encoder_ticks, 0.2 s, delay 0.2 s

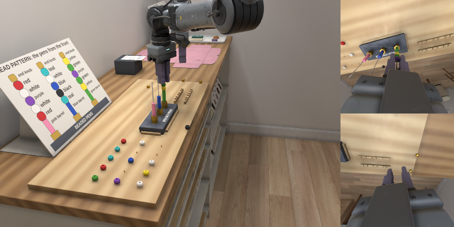R joints -2 48 -27 101 -70 -46 89, 300 -333 149, 0 0 -100, 22 -98 0, 26. L joints 3 -7 -52 79 30 -87 -5, 322 -75 147, 0 0 -100, -46 -89 0, 15. Torso joints 745. Base. Camera 65 935 502, 21 -88 -42, -98 -21 -4
2029,2598,1741,3194,1251,1521,3066,26,2087,1965,1456,2948,2386,1063,1993,15,745,0,0,2048

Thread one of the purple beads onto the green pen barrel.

2029,2598,1741,3194,1251,1521,3066,26,2088,1965,1456,2948,2386,1063,1993,27,745,0,0,2048
